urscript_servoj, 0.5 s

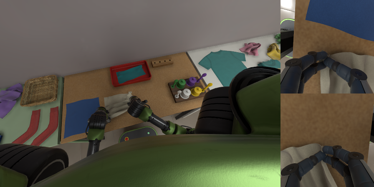R joints -48 -19 127 -30 -81 -134, 319 -36 38, 0 0 -100, -100 2 0, 0, tips 0 -12 142, 12 -1 141, -12 -4 144. L joints -20 -35 138 -19 -67 -150, 299 177 38, 0 0 -100, 99 14 0, 0, tips 0 2 140, 12 -9 143, -12 -7 144. Torso joints 612. Base. Camera 89 -15 795, 41 -10 -91, -25 -97 0
servoj([-0.8398, -0.3283, 2.2252, -0.5183, -1.4177, -2.3306]) # right
rq_move(255) # right
set_thumb([0.000, -0.012, 0.142]) # right
set_index([0.012, -0.001, 0.141]) # right
set_middle([-0.012, -0.004, 0.144]) # right
servoj([-0.3449, -0.6157, 2.4002, -0.3274, -1.1615, -2.6254]) # left
rq_move(255) # left
set_thumb([0.000, 0.002, 0.140]) # left
set_index([0.012, -0.009, 0.143]) # left
set_middle([-0.012, -0.007, 0.144]) # left
set_torso([0.612])
set_base([0.000, 0.000, 0.0000])

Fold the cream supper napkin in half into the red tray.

servoj([-0.8187, -0.2972, 2.2768, -0.5038, -1.4809, -2.3888]) # right
set_thumb([0.000, 0.008, 0.131]) # right
set_index([0.012, -0.009, 0.136]) # right
set_middle([-0.012, -0.022, 0.133]) # right
servoj([-0.3194, -0.5638, 2.4453, -0.2948, -1.2432, -2.6916]) # left
set_thumb([0.000, -0.017, 0.128]) # left
set_index([0.012, 0.005, 0.136]) # left
set_middle([-0.012, 0.012, 0.135]) # left
set_base([0.000, 0.000, 0.0002])
